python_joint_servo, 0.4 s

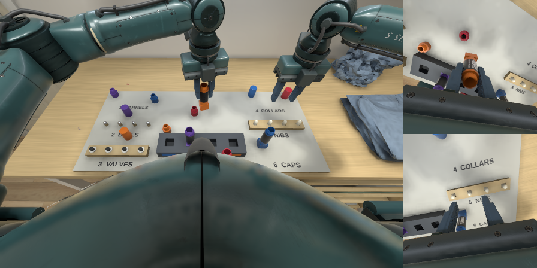R joints 96 55 -95 105 -87 88 -131, 452 -251 139, 0 1 -100, 1 -100 -1, 46. L joints 88 13 -84 87 88 -95 88, 456 -7 149, 1 0 -100, 22 -97 1, 27. Torso joints 362. Base. Head 0 57. Camera 99 0 476, 54 0 -84, 0 -100 0
right.servo_j([1.669, 0.953, -1.663, 1.834, -1.512, 1.541, -2.280])
right.gripper.move(0.046)
left.servo_j([1.541, 0.219, -1.467, 1.526, 1.533, -1.661, 1.530])
left.gripper.move(0.027)
torso.move(0.362)
base.move(0.000, 0.000, 0.000)
head.move(0.002, 0.999)

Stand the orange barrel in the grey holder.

right.servo_j([1.633, 0.989, -1.675, 1.779, -1.547, 1.513, -2.356])
left.servo_j([1.520, 0.080, -1.469, 1.637, 1.524, -1.663, 1.644])
left.gripper.move(0.000)
